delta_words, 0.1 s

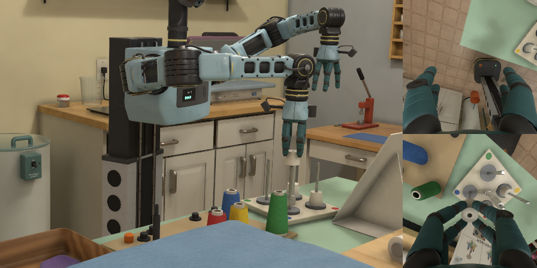R 252 337 1575, 0 100 -1, 23 1 97, 8, tips 19 -12 131, 19 12 131, -19 12 131, -19 -12 131. L 418 209 2010, 0 100 0, -49 0 -87, 112, tips 19 66 131, 19 -66 131, -19 -66 131, -19 66 131. Base. Camera 524, 1 19 98, 100 -3 0

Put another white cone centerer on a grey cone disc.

R down 15 close 3t500501500i500498499m500498499r500502499 L right 0 tipaway 0 B500500500
